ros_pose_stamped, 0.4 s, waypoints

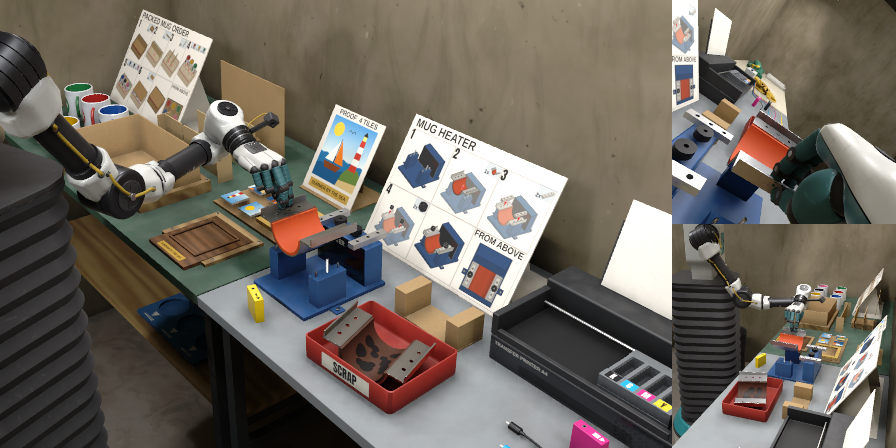R 452 -379 172, -14 -46 -88, -30 -82 48, 0, tips 15 42 123, 24 53 126, 6 53 125, -10 43 55, -22 42 51. Base. Camera -769 -1297 952, 74 48 -48, 54 -84 0
pose: {position: {x: 0.4518, y: -0.3792, z: 0.1719}, orientation: {x: 0.955, y: -0.165, z: -0.032, w: 0.246}}
gripper: {position: 0.0000}
thumb: {thumb_x: 0.0150, thumb_y: 0.0421, thumb_z: 0.1230}
index: {index_x: 0.0242, index_y: 0.0528, index_z: 0.1256}
middle: {middle_x: 0.0059, middle_y: 0.0535, middle_z: 0.1250}
ring: {ring_x: -0.0099, ring_y: 0.0427, ring_z: 0.0555}
little: {little_x: -0.0220, little_y: 0.0418, little_z: 0.0507}
base: {forward: 0.0000, left: 0.0000, turn_left: 0.000}

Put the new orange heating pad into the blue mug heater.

pose: {position: {x: 0.4573, y: -0.3715, z: 0.1316}, orientation: {x: 0.954, y: -0.165, z: -0.032, w: 0.247}}
gripper: {position: 0.0001}
thumb: {thumb_x: 0.0230, thumb_y: 0.0882, thumb_z: 0.0889}
index: {index_x: 0.0152, index_y: 0.0229, index_z: 0.1076}
middle: {middle_x: 0.0041, middle_y: 0.0266, middle_z: 0.1041}
ring: {ring_x: -0.0101, ring_y: 0.0425, ring_z: 0.0556}
little: {little_x: -0.0214, little_y: 0.0414, little_z: 0.0511}
base: {forward: 0.0000, left: 0.0001, turn_left: 0.000}
